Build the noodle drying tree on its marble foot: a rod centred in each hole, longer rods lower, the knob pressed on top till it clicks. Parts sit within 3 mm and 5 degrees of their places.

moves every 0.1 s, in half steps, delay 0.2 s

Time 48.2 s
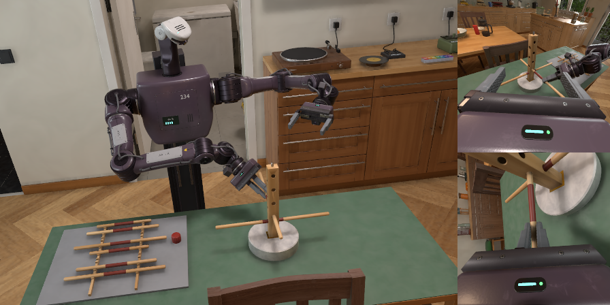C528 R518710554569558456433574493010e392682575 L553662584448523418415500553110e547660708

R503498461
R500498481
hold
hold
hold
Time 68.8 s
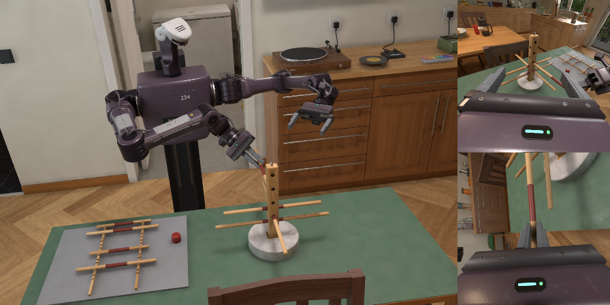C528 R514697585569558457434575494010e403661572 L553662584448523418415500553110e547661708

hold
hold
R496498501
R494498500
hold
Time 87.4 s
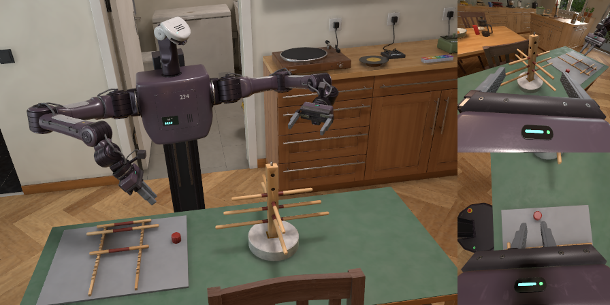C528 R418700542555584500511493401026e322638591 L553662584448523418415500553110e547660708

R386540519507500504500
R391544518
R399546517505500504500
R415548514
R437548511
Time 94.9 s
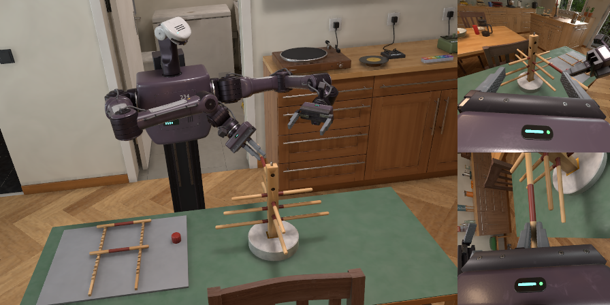C528 R515684578569558457433574494010e401640571 L553662584448523418415500553110e547660708

hold
R495498503
R495498503
hold
hold
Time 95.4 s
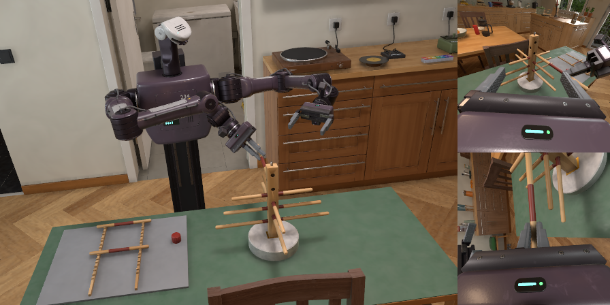C528 R515684578569558457433574494010e401640571 L553662584448523418415500553110e547660708

hold
R497498497
R498498493
R499498489
R499498489
R499498491e500496500
R499498491e500496500
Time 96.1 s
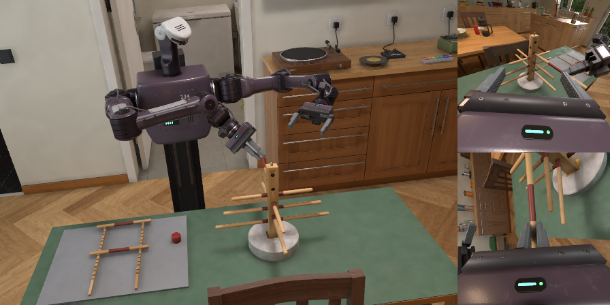C528 R515684576569558457433574494010e401640571 L553662584448523418415500553110e547660708

R499498491e498500499
R498498493
hold
hold
R497498503
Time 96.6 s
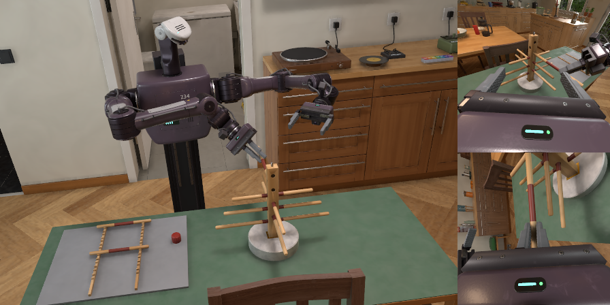C528 R516684573569558457433574494010e400640570 L553662584448523418415500553110e547660708

hold
hold
hold
hold
R499498489
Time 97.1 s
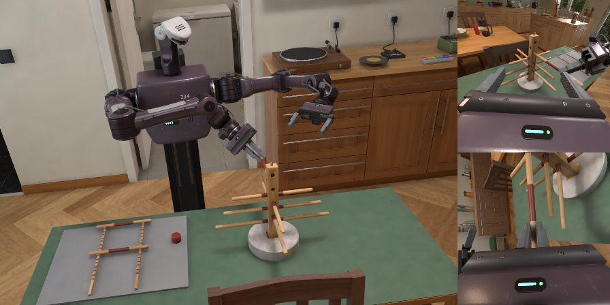C528 R515684573569558457433574494010e399640570 L553662584448523418415500553110e547660708

R499498477
R501500465
R502500456
R504498451
R504498451
R504498451
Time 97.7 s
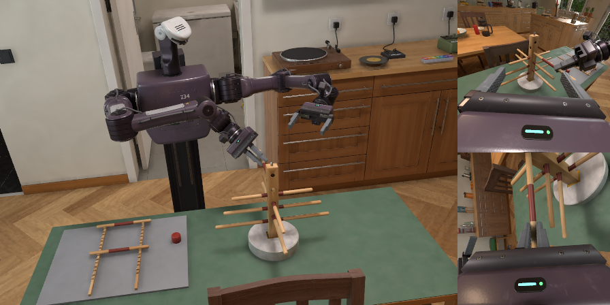C528 R516684566569558457433574494010e397640570 L553662584448523418415500553110e547660708

R502498450e496498499
R502498450e498498499
R502498450
R503498453
R502498456
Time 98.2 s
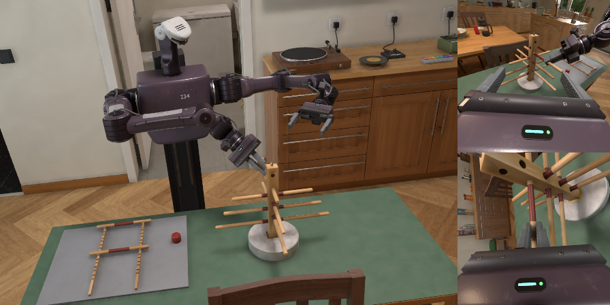C528 R518684551569558457433574494010e395640569 L553662584448523418415500553110e547660708

R501498465
R500498475
R500498487
hold
hold
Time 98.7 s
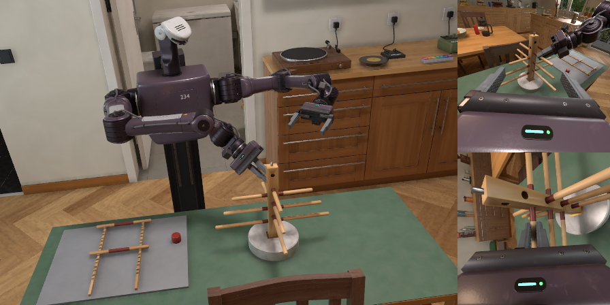C528 R519684540569558457433574494010e395641569 L553662584448523418415500553110e547660708

hold
R496496501501500498516
hold
R497498503
R499498504
hold
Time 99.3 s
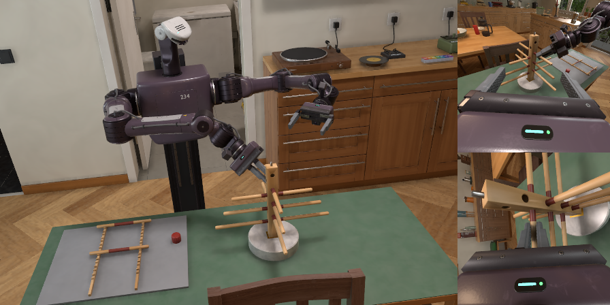C528 R519684539569558457434575494014e395642569 L553662584448523418415500553110e547660708

hold
R489490507
R476474515
R451464520497498501500
R424462519492490504500e431476492
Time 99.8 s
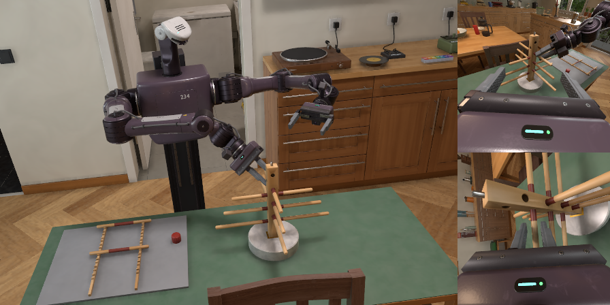C528 R519684540569558457434575494026e394641569 L553662584448523418415500553110e547660708

R399474511489480507500e403478493
R384496495484470509500
R377512484481464513500
R375520481478462514500
R377524482478460514500
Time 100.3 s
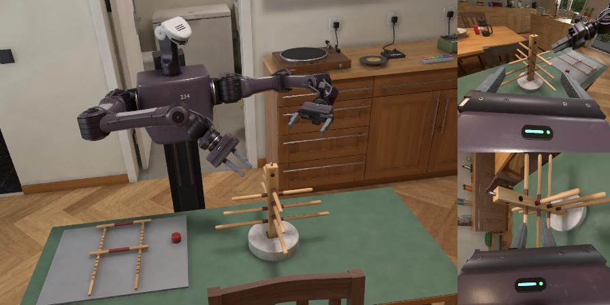C528 R497677543572558462432570479026e372637567 L553662584448523418415500553110e547660708

R377528484478460514500e387510540
R377532482479460512500e400506547
R377534482479462512500
R378538480478462514500
R378542480478460514500
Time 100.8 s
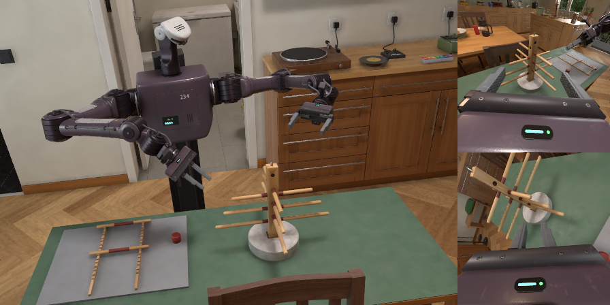C528 R464684538576561477439554442026e339640577 L553662584448523418415500553110e547660708

R380542481479460512500
R379544483479462512500
R379542483478462514500
R378544480478460514500e482488521
R378544480478460514500
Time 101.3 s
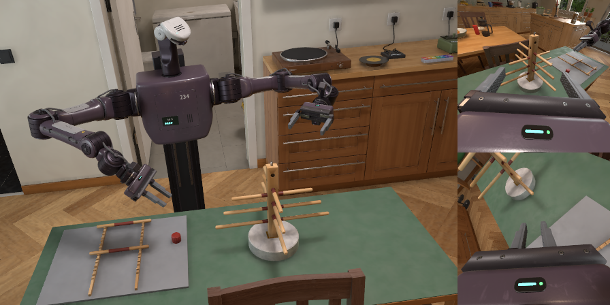C528 R431695533574567491460533414026e322643590 L553662584448523418415500553110e547660708

R378542480478462514500
R380544481480464515500
R384546480481464513500
R394548481482468511500
R410554485486476510500
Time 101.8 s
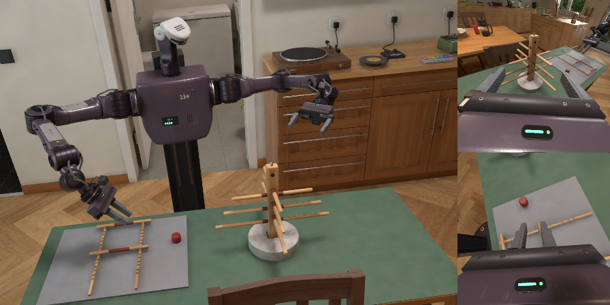C528 R398707527566575503491511401026e319641595 L553662584448523418415500553110e547660708

R432550490491486508500
R452542492
R472528497499498502500
R489512501
hold
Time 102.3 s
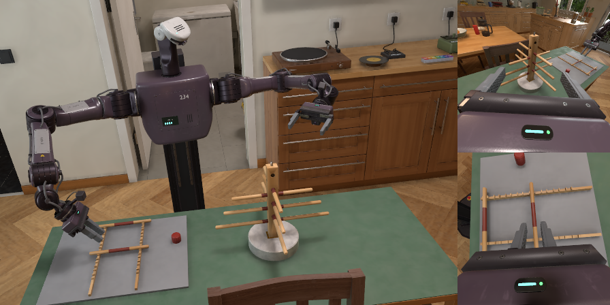C528 R376721523560579506510500400026e320641593 L553662584448523418415500553110e547660708

hold
hold
hold
hold
R502500501
hold
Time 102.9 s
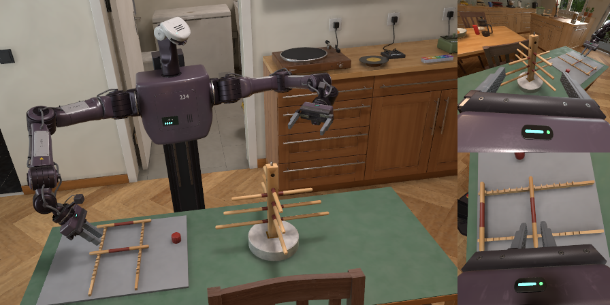C528 R375722523560580507510501401026e321641592 L553662584448523418415500553110e547660708

hold
hold
R503514503
R507532504498498499500
R509548503
R509556503
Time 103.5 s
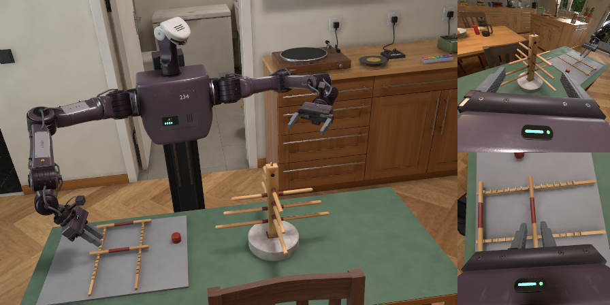C528 R376725523560580507511501401026e321642592 L553662584448523418415500553110e547660708

R505548504
R501534503
R499518502
hold
hold
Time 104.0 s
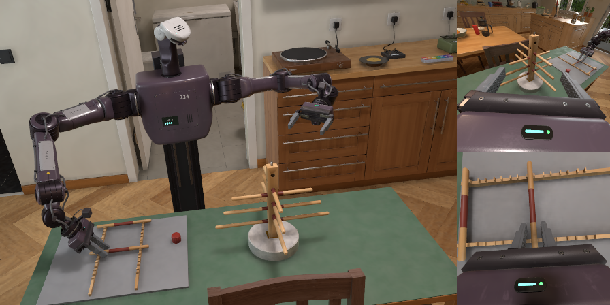C528 R377737524560580507511500401026e323647589 L553662584448523418415500553110e547660708

hold
R499498502500500500474
hold
hold
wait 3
R499488502
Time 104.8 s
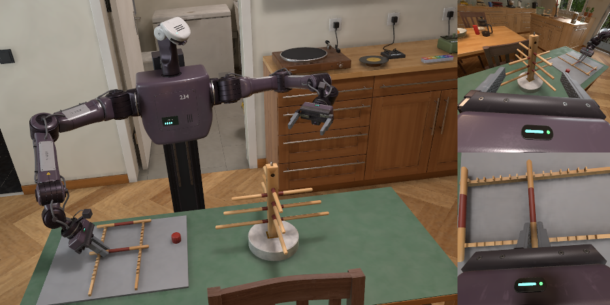C528 R377737524560580507511500401011e323647589 L553662584448523418415500553110e547660708

R499466502
R510444501498500499500
R531426502
R557418500496500499500e501470503
R578418499494500500500
